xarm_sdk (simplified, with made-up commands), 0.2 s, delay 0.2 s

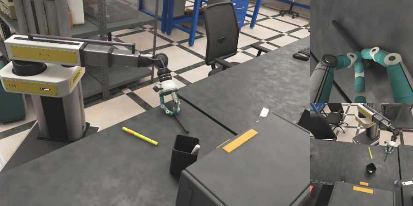R 195 743 20, 61 35 -71, -62 -35 -70, 4, tips 0 -7 143, 11 2 145, -11 2 144. Camera 1168 707 746, -82 -5 -58, -10 99 6
arm.set_servo_cartesian([194.8, 742.7, 19.7, -135.2, 0.2, -60.0])
arm.set_gripper_position(21)
arm.move_thumb(0.0, -7.0, 143.4)
arm.move_index(10.9, 2.0, 144.6)
arm.move_middle(-11.1, 2.0, 144.4)

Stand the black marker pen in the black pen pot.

arm.set_servo_cartesian([194.7, 742.4, 68.1, -134.4, 0.2, -60.0])
arm.set_gripper_position(0)
arm.move_thumb(0.0, 0.2, 139.6)
arm.move_index(-10.1, -4.0, 131.6)
arm.move_middle(9.9, -2.8, 131.4)
